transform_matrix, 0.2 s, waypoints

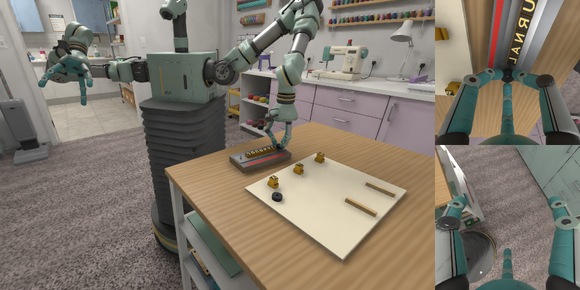R 418 -221 1026, 61 31 -73, 10 -95 -31, 142, tips 0 -82 147, 71 41 147, -71 41 147. L 200 480 836, 0 1 -100, 2 -100 -1, 21, tips 0 18 147, 16 -9 147, -16 -10 147. Base. Camera 946 503 1166, -85 -31 -43, -34 94 -1
right matrix: 0.787 0.102 0.608 0.418 -0.114 -0.945 0.306 -0.221 0.606 -0.310 -0.733 1.026; gripper: 0.142; thumb: 0.000 -0.082 0.147; index: 0.071 0.041 0.147; middle: -0.071 0.041 0.147
left matrix: 1.000 0.023 -0.004 0.200 0.023 -1.000 0.006 0.480 -0.004 -0.006 -1.000 0.836; gripper: 0.021; thumb: 0.000 0.018 0.147; index: 0.016 -0.009 0.147; middle: -0.016 -0.010 0.147
base: 0.000 0.000 0.000

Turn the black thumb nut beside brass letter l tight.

right matrix: 0.788 0.101 0.607 0.418 -0.114 -0.945 0.306 -0.221 0.605 -0.310 -0.733 1.026
left matrix: 0.826 0.564 0.001 0.200 0.564 -0.826 0.007 0.480 0.004 -0.005 -1.000 0.836; gripper: 0.020; thumb: 0.000 0.019 0.147; index: 0.016 -0.008 0.147; middle: -0.016 -0.009 0.147
